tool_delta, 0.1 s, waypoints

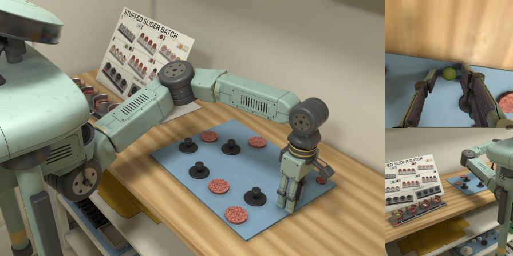R 270 730 809, 0 100 0, -70 0 -71, 46. Base. Camera 757, 1 54 84, 100 -2 0

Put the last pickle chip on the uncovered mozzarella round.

R500500499500500500482 B500500500
